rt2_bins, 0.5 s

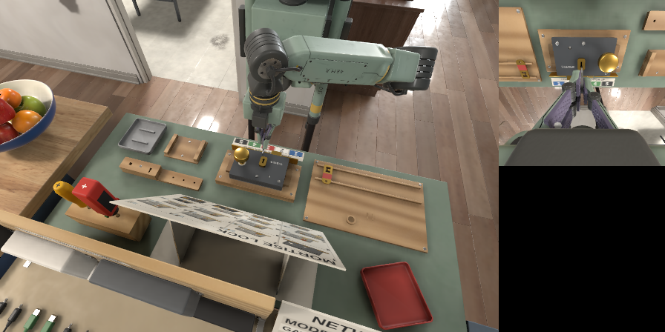R 519 16 165, -5 0 -100, 0 -100 0, 3. Base. Camera 931 109 687, -51 -17 -84, -28 96 -2

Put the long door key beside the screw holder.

0 144 76 144 129 127 128 255 128 128 128
